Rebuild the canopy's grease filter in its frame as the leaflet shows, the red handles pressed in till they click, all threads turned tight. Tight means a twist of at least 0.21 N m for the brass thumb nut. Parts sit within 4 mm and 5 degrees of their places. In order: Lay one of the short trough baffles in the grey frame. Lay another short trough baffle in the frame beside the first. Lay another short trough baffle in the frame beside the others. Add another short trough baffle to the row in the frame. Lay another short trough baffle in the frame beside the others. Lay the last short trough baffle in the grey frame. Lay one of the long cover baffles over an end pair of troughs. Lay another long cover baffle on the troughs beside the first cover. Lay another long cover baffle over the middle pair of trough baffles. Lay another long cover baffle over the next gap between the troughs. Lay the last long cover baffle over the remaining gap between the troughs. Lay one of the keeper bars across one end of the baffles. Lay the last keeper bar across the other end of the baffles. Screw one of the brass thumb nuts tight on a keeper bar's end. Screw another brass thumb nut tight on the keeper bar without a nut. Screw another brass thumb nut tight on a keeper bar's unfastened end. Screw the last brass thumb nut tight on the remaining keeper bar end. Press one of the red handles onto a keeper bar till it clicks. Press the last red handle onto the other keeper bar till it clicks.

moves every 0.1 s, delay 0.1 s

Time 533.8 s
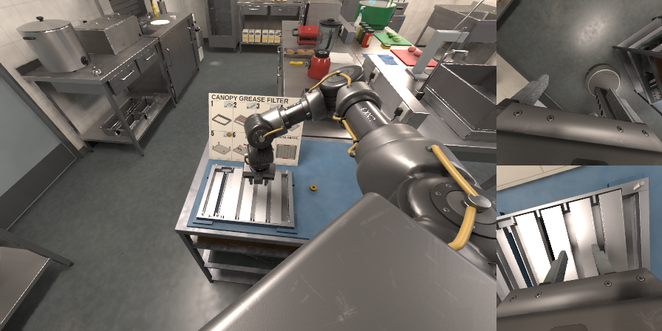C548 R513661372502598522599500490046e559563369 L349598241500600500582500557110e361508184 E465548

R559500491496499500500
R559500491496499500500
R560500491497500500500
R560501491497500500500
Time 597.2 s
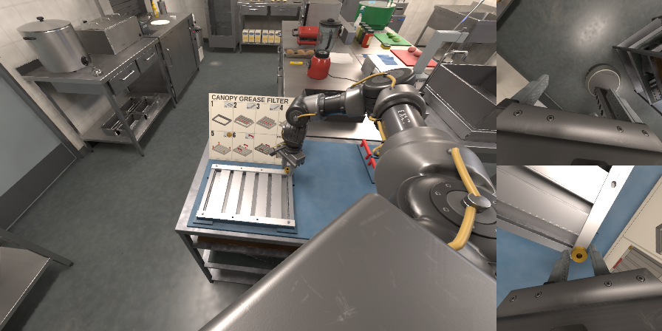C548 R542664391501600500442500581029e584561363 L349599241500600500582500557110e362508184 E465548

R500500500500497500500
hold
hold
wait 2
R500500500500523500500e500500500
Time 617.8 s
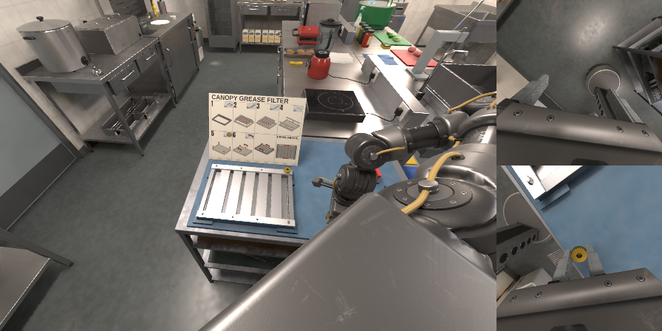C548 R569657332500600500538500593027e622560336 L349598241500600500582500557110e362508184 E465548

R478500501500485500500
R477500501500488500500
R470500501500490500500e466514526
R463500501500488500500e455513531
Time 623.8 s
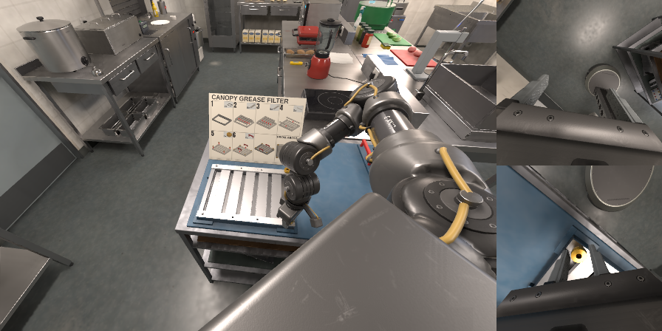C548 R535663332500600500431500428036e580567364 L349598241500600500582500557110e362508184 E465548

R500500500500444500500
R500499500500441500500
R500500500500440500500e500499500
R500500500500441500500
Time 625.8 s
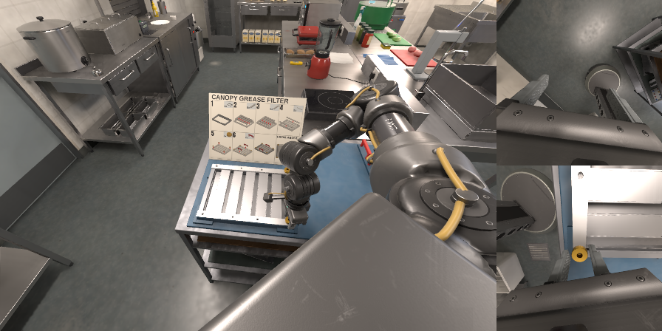C548 R535663332500600500477500597036e581569363 L349598241500600500582500557110e362508184 E465548

R501500500500441500500e501500499
R500500500500441500500
R500500500500442500500
R500500499499445499464
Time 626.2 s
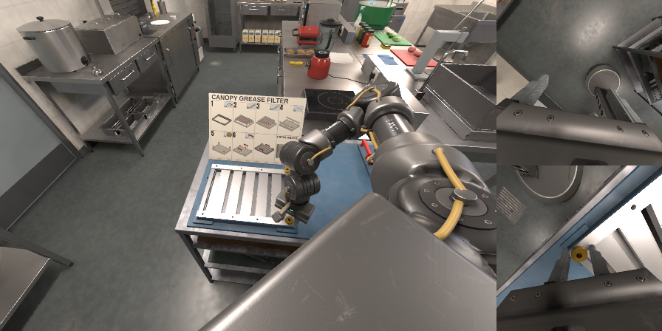C548 R535663332500600501412499548036e581570363 L349598241500600500582500557110e362508184 E465548

R500500500500464499500e498499502
R500500500500484500500
hold
hold
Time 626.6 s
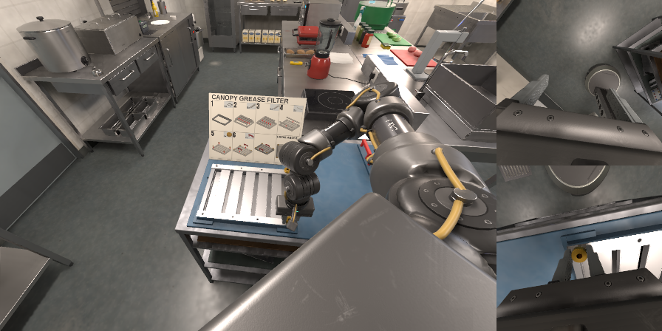C548 R535663332500600500400500507027e581570363 L349598241500600500582500557110e362508184 E465548

hold
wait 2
R500500500500523500500
R500500500500547500500
R500500500500558500500
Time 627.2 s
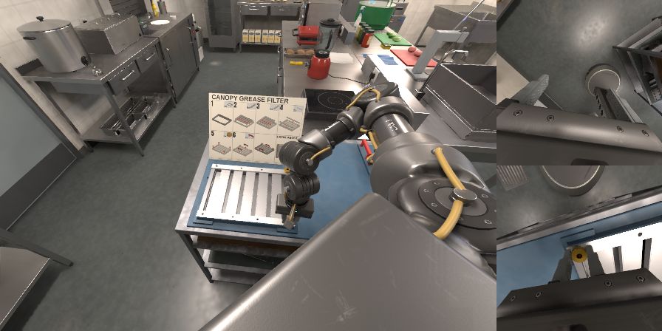C548 R535663332500600500401500517026e581570363 L349598241500600500582500557110e362508184 E465548

R501500500500559500500e500498500
R501500500500559500500
R501500500501559500500
R501500500501559500500e499499501
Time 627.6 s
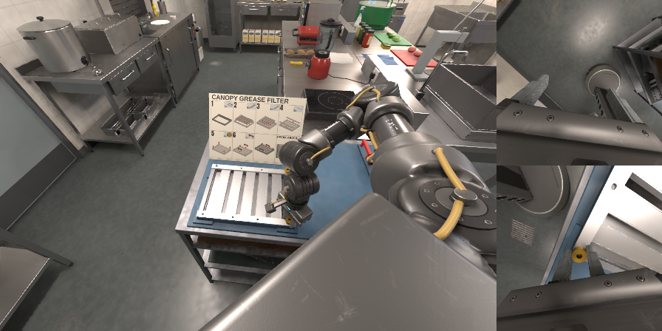C548 R535663332500600500455500590026e581570363 L349598241500600500582500557110e362508184 E465548

R501500500500559500500
R501500499500559500500e498497501
R501500499501559500500
R501500499500559500500
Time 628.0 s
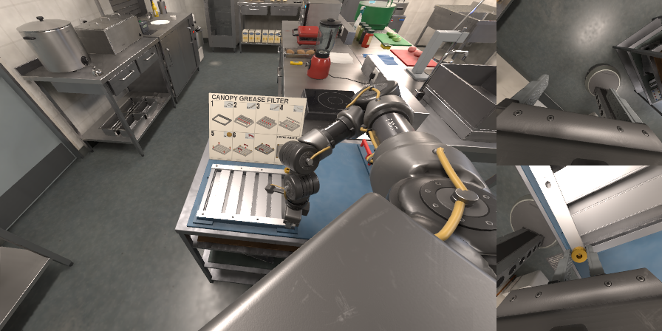C548 R535663332500600500527500596026e581569363 L349598241500600500582500557110e362508184 E465548

R501500499500559500500
R501500499500559500500e497498500
R501500498500558500500
R501500498500559500500
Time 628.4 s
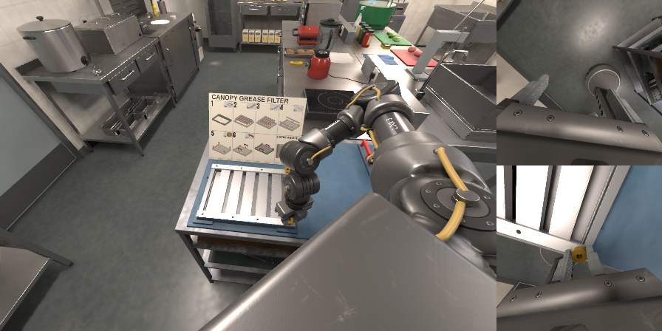C548 R535663332500600500594500535026e581569363 L349598241500600500582500557110e362508184 E465548

R500500498500559500500e497499501
R500500498500559500500
R500500498500558500500
R500500498500559500500e499498502
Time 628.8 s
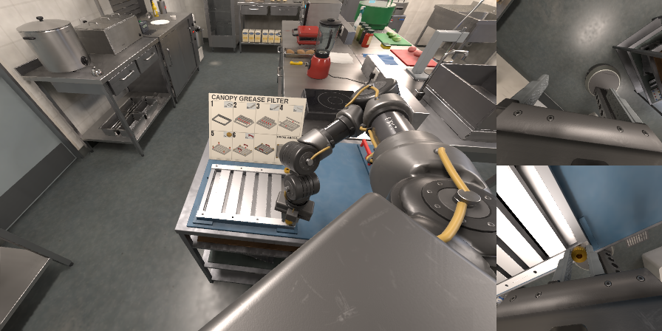C548 R535663332500600500593500463026e580568363 L349598241500600500582500557110e362508184 E465548

R500500498500559500500
R500500498500559500500
R499500499500559501500
R499500499500559501500e500498500
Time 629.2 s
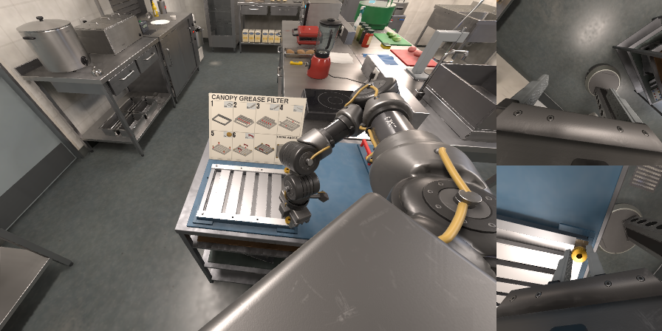C548 R535663332501600500535500406026e580568364 L349598241500600500582500557110e362508184 E465548

R499500499500559500500
R499500499500559500500
R499500499500555500510e499499501
R499500500500536500500
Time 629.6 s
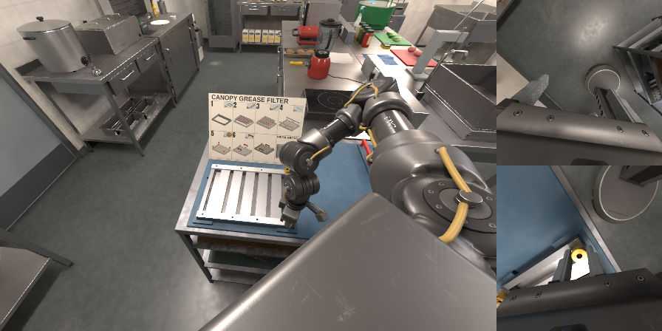C548 R535663332500600500445500416026e580567364 L349598241500600500582500557110e362508184 E465548

R500500500501515500500
R501500500501503500500
R501500499500497500500
R500500500499477500500
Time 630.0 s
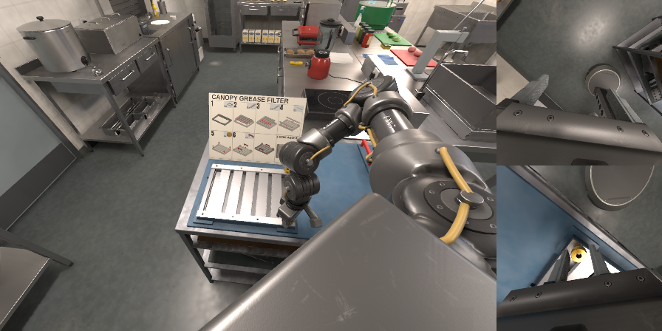C548 R535663332500600501428501431036e579567364 L349598241500600500582500557110e362508184 E465548

R500500500500455500500
R500500500500443500500e501500500
R500500500500441500500
R500500500500442500500
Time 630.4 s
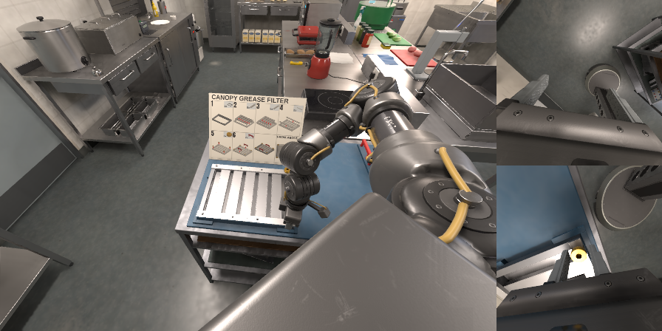C548 R535664332500600500481500402036e580567364 L349598241500600500582500557110e362508184 E465548

R500500500500441500500
R500500500500441500500e499500500
R500500500500441500500
R500500500500441500500
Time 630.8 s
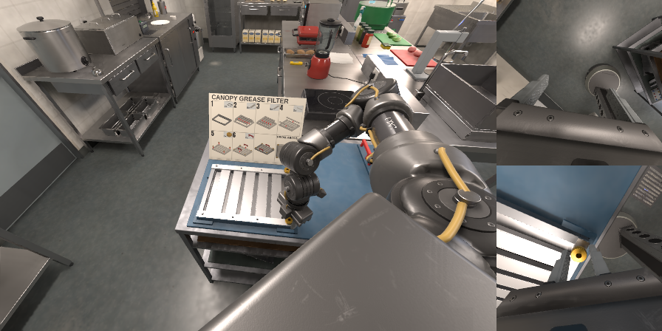C548 R535664332500600500552500414036e580568364 L349598241500600500582500557110e362508184 E465548

R500500500500441500500
R500500500500441500500e499501499
R500500500500441500500
R500500500500441500500
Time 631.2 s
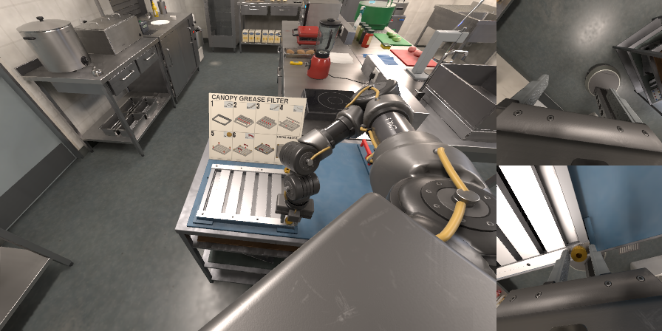C548 R535664332500600500598500481036e581568363 L349598241500600500582500557110e362508184 E465548

R501500500500441500500e501499500
R501500500500441500500
R500500500500441500500
R500500499500441500500
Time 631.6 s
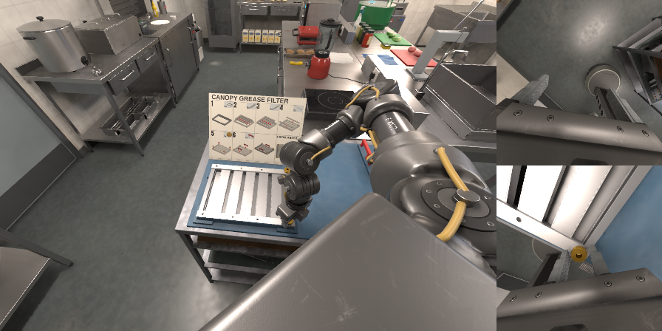C548 R535664332500600500573500568036e581568363 L349598241500600500582500557110e362508184 E465548

R500500500500441500500
R500500500500441500500e500500500
R500500500500441500500
R500499500500441500500
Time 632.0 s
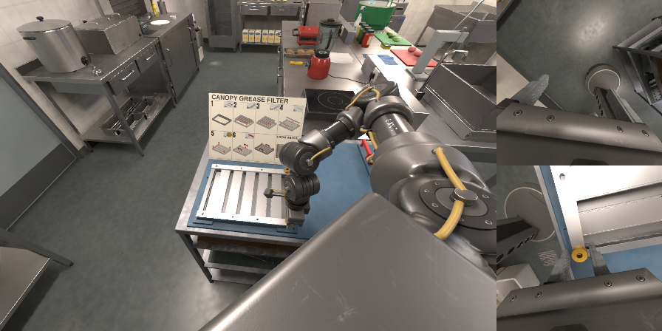C548 R535664332500600500497500600036e581569363 L349598241500600500582500557110e362508184 E465548

R500500500500441500500e502500500
R500500500500441500500
R500500500500441500500
R500500499500441499500
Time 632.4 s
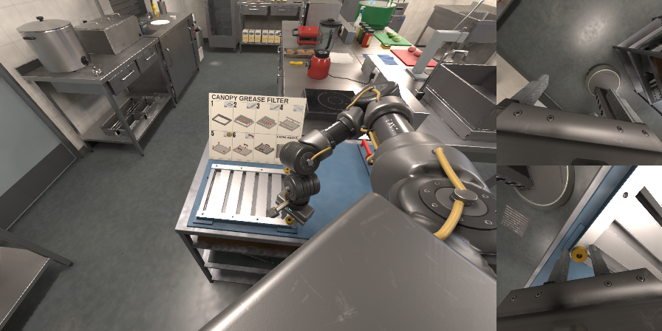C548 R535663332500600501424499565036e581569363 L349598241500600500582500557110e362508184 E465548

R500500500500445499463e499501501
R500500500500464500500
R500500500499485500500
hold
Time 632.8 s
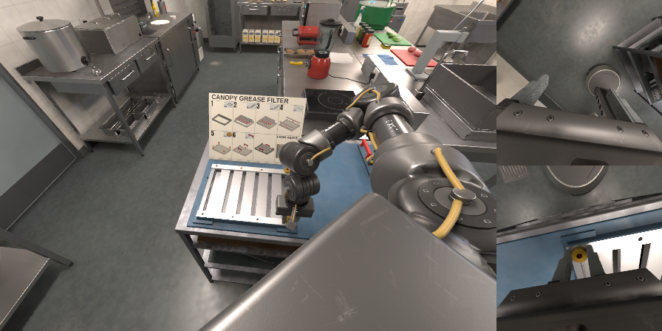C548 R535663332500600501400500507027e582570363 L349598241500600500582500557110e362508184 E465548

R500500500500500500500
hold
hold
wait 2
R500500500500523500500
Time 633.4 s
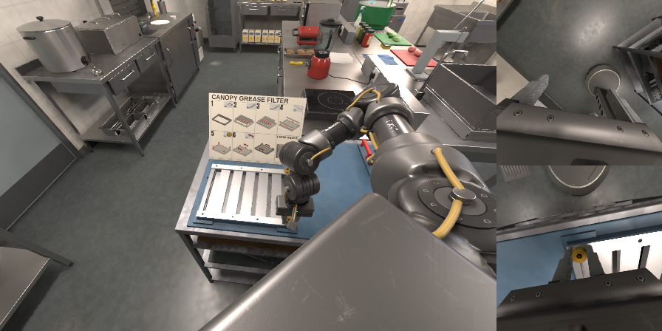C548 R535663332500600500400500507026e582570363 L349598241500600500582500557110e362508184 E465548

R500500500500547500500e499497501
R500500500500558500500
R501500500500559500500
R501500500500559500500
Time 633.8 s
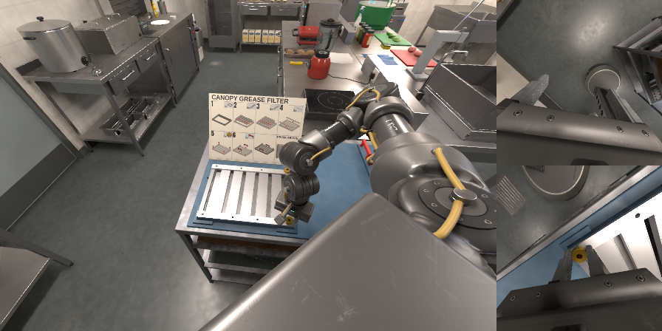C548 R535664332500600500417500555026e581570363 L349599241500600500582500557110e362508184 E465548

R501500500500560500500e497498500
R501500500501560500500
R501500500500558500500
R501500499500559500500
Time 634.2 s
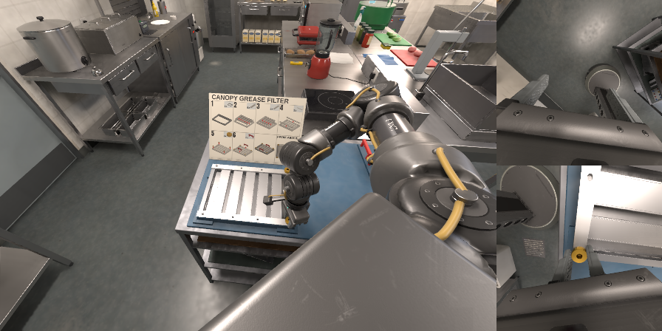C548 R535664332500600500475500597026e581569363 L349598241500600500582500557110e362508184 E465548

R501500499500559500500e496498500
R501500499500559500500
R501500499500558500500
R501500499500559500500
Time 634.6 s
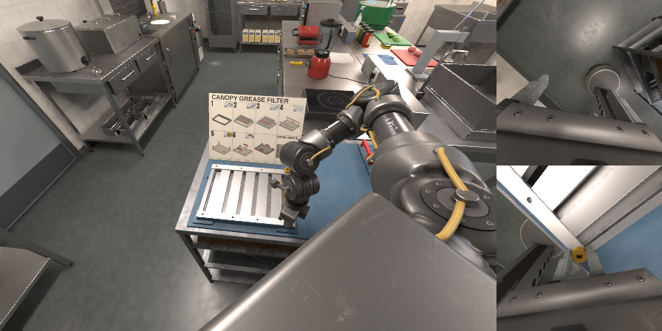C548 R535664332500600500555500583026e581569363 L349598241500600500582500557110e362508184 E465548

R501500498500560500500e497498501
R501500498500559500500
R500500498500559500500
R500500498500559500500
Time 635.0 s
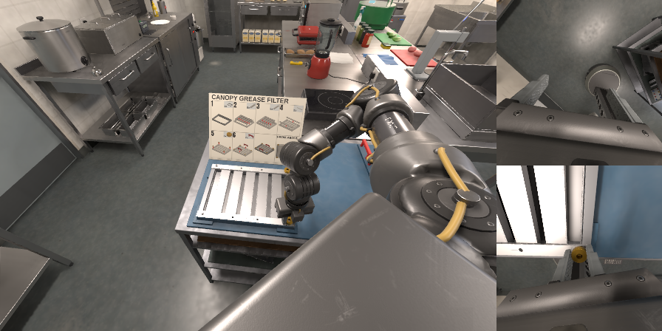C548 R535664332500600501600500504026e581568363 L349598241500600500582500557110e362508184 E465548

R500500498500559500500e498498502
R500500498500559500500
R500500498500559500500
R500500498500559501500
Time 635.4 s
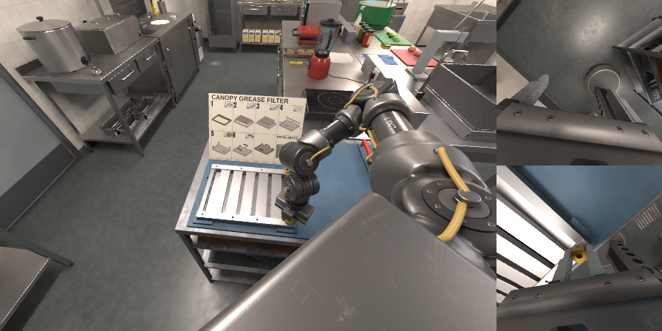C548 R535664332500600501570500429026e580568364 L349598241500600500582500557110e362508184 E465548

R499500499500559501500e500497501
R499500499500559501500
R499500499500559500500
R499500499500559500500
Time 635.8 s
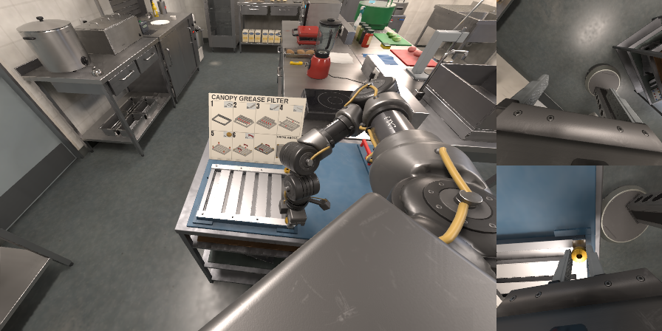C548 R535664332500600500494500400026e580567364 L349598241500600500582500557110e362508184 E465548

R499500499500556500510
R499500500500536500500e499498501
R500500500500515500500
R500500500
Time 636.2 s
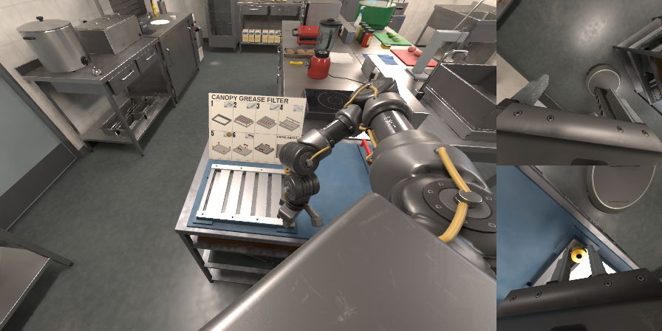C548 R535664332500600500430500429036e579567364 L349598241500600500582500557110e362508184 E465548

R500500500500497500500
R500500500500477500500
R501500500500456500500
R501500500500443500500e501500500
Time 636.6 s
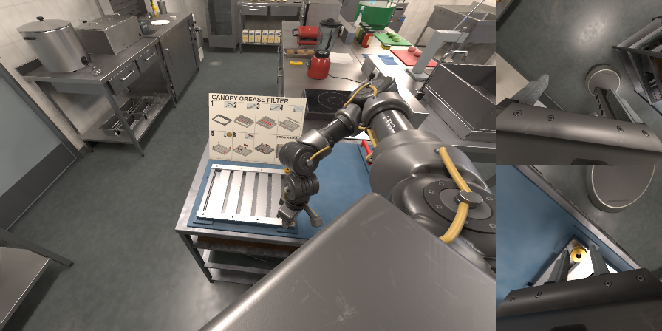C548 R535664332500600500436500423036e579567364 L349598241500600500582500557110e362508184 E465548

R500500500500441500500
R499500500500441500500
R500500499500441500500
R500500500500442500500e501500500
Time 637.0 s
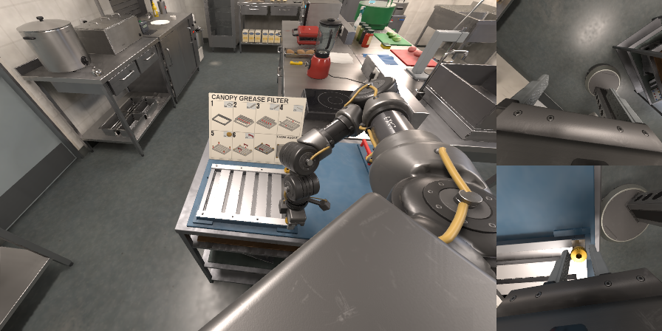C548 R535664332500600500502500400036e580568364 L349598241500600500582500557110e362508184 E465548

R500500500500441500500
R500500500500441500500
R501500500500441500500
R500500500500441500500e500500500
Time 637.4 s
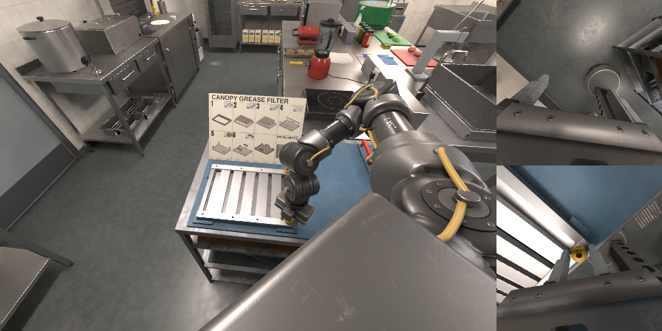C548 R535664332500600500582500443036e580568363 L349598241500600500582500557110e362508184 E465548

R500500500500441500500
R500499500500442500500
R500499500500442500500
R500500500500441500500e499501499
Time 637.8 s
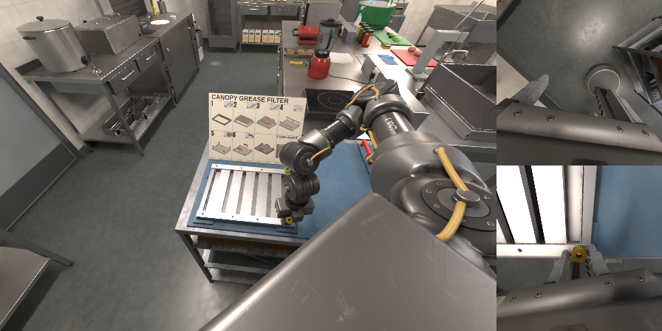C548 R535664332500600500597500523036e581569363 L349598241500600500582500557110e362508184 E465548

R500500500500441500500
R500500500500441500500
R500500500500441500500e500500500
R500500500500441500500
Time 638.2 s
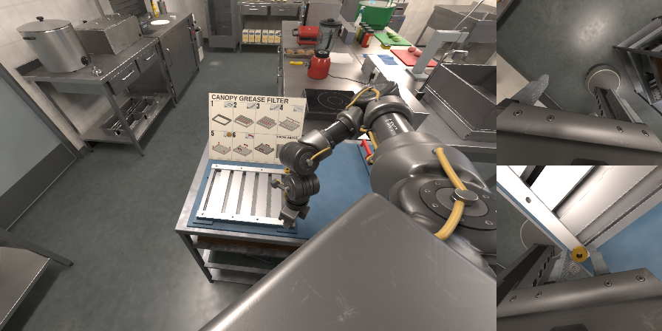C548 R535664332500600500548500588036e581569363 L349598241500600500582500557110e362508184 E465548

R500500500500441500500
R500500499500441500500
R500500499500441500500e500498501
R501500500500441500500
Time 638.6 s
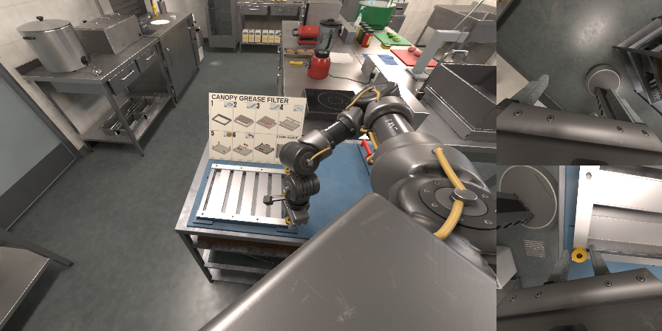C548 R535664332500600500467500594036e581570363 L349598241500600500582500557110e362508184 E465548

R500500501500441500500
R500500500500441499500
R500500500500445499464
R500500500500464500500
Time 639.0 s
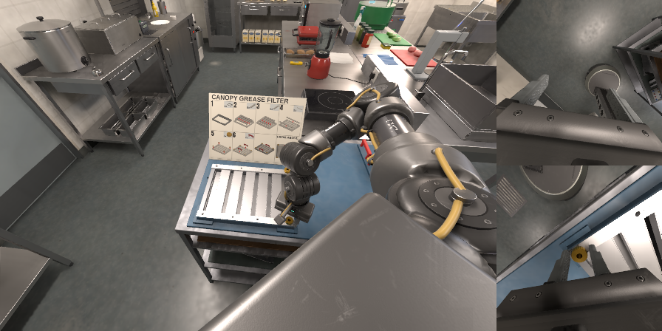C548 R535664332500600500412500548036e581570363 L349598241500600500582500557110e362508184 E465548

R500500500500485500500
hold
hold
R500500499500500500500
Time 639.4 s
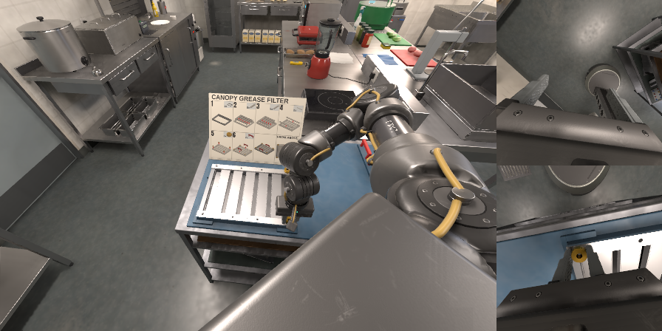C548 R535664332500600501400500507026e582571363 L349598241500600500582500557110e362508184 E465548

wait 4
R500500500499523500500e499497500
R500500500499546500500
R500500500500558500500
R500500500501559500500e498500501
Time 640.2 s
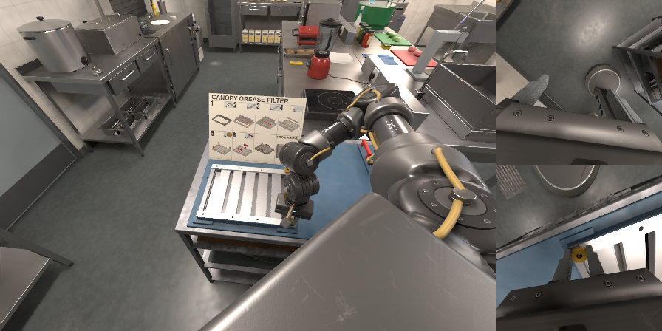C548 R535664332500600500407500537026e582570363 L349598241500600500582500557110e362508184 E465548

R500500500500560500500
R500500499500559500500e499497502
R501500499500559500500
R501500499500559500500
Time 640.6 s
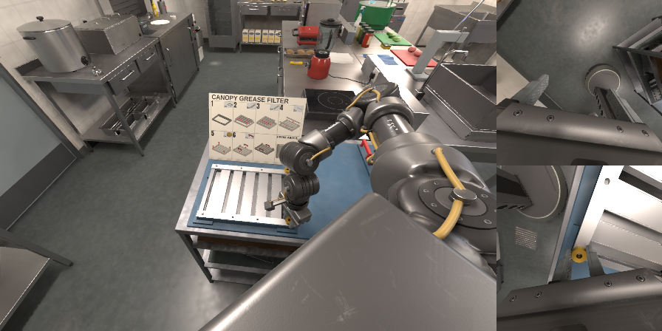C548 R535664332500600500465500594026e581570363 L349598241500600500582500557110e362508184 E465548

R501500499500559500500
R501500499501559500500e499498502
R501500499501559500500
R501500499500559500500
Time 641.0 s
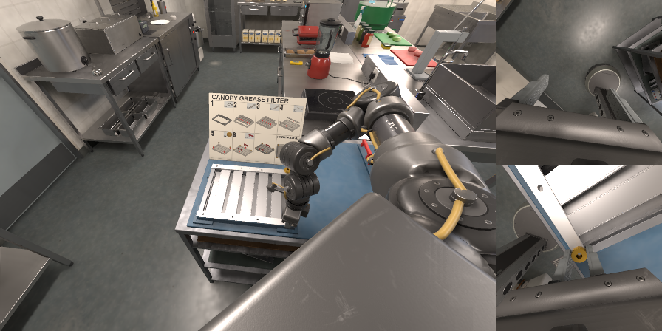C548 R535664332500600500546500589026e581569363 L349598241500600500582500557110e362508184 E465548

R500500499500559500500
R500500499500559500500e497497502
R500500499500559500500
R500500499500559500500
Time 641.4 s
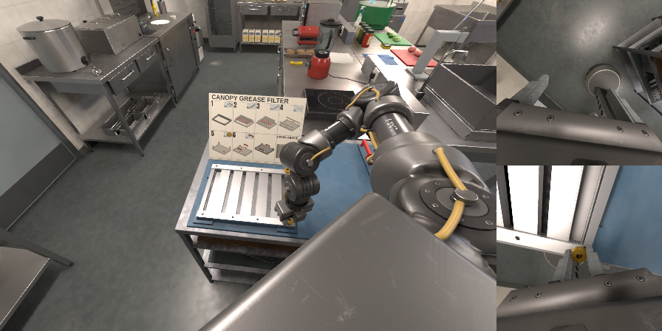C548 R535664332500600500597500525026e581569363 L349598241500600500582500557110e362508184 E465548

R500500499500560500500
R500500499500560500500e500498502
R500500499500559500500
R500500499500559500500
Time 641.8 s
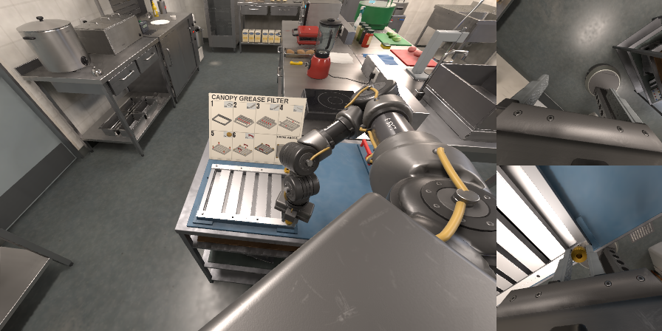C548 R535664332500600500583500445026e580568363 L349598241500600500582500557110e362508184 E465548

R500500499500558501500
R500500499500559501500e500497500
R500500499500560500500
R500500499500559500500
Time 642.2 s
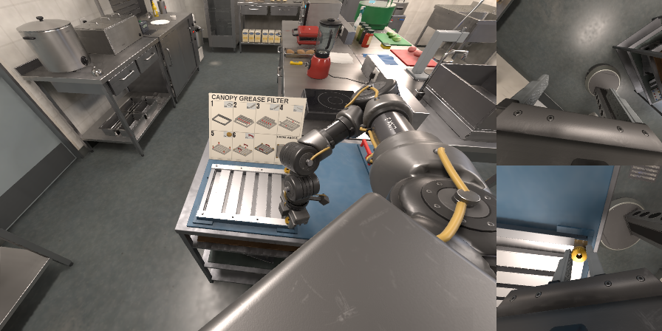C548 R535664332500600500515500401026e580568363 L349598241500600500582500557110e362508184 E465548

R500500499500558500500
R500500499500555500510
R500500499500536500500
R500500499500516500500
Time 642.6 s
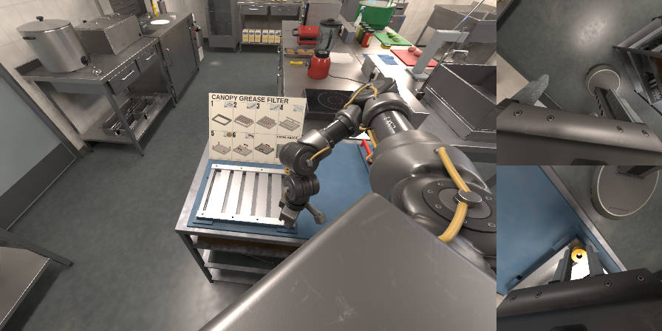C548 R535664332500600500445500416026e580568364 L349598241500600500582500557110e362508184 E465548

R500500500e498497501
R500500501500497500500
R500500501500477500500
R500500500500455500500
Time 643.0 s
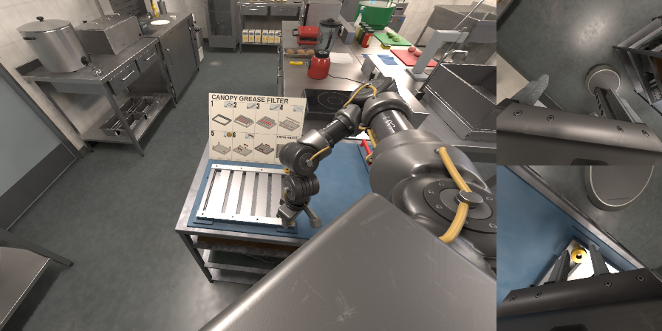C548 R535664332500600500428500430036e579567364 L349598241500600500582500557110e362508184 E465548

R500500500500443500500
R500500500500441500500e502500501
R500500500500441500500
R500500500500441500500
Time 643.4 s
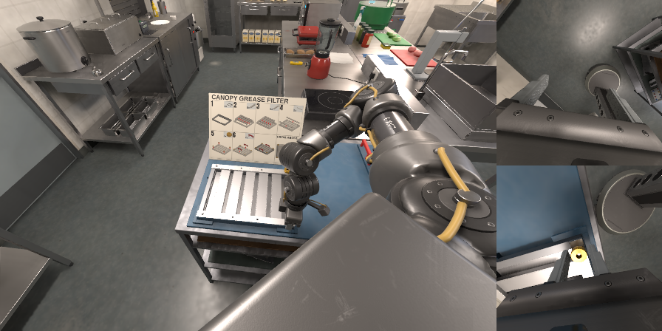C548 R535664332500600500481500402036e580568364 L349598241500600500582500557110e362508184 E465548

R500500500500441500500
R501500500500441500500e500499500
R500500500500441500500
R500499500500441500500
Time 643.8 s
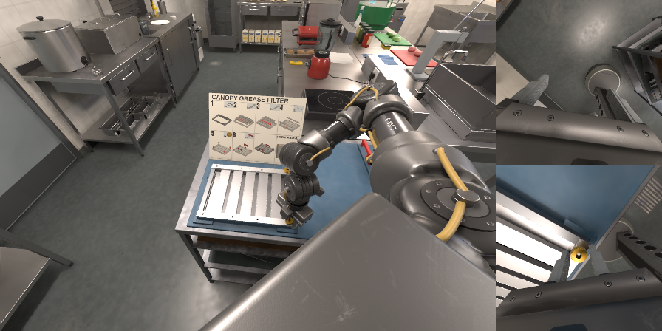C548 R535664332500600500568500427036e580568363 L349598241500600500582500557110e362508184 E465548

R500500499500440500500
R500500499500441500500
R500500500500441500500e499499500
R500500501500441500500
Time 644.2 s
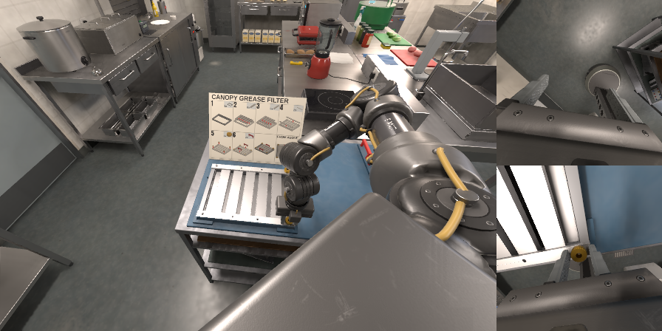C548 R535664332500600500600500502036e581569363 L349598241500600500582500557110e362508184 E465548

R500500501500441500500
R500500500500441500500
R500500499500441500500e500499501
R500500499500441500500
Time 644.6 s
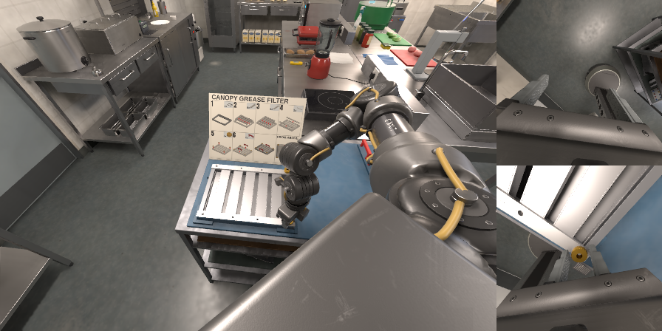C548 R535664332500600500565500576036e581570363 L349598241500600500582500557110e362508184 E465548

R500499500500442500500
R500499500500442500500
R501500500500441500500
R500501500500441500500e500500500
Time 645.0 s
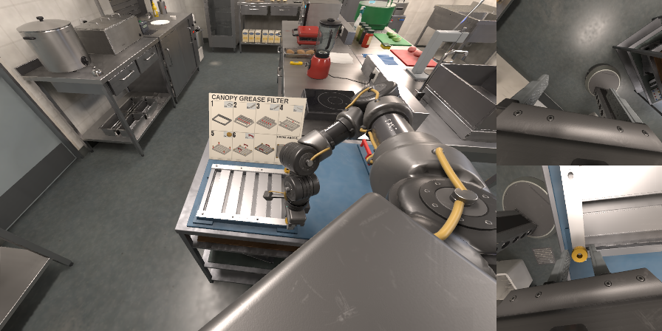C548 R535664332500600500488500599036e581570363 L349598241500600500582500557110e362508184 E465548

R500500500500441500500
R500500500500441500500
R500500500500440499500
R500500500500445499464
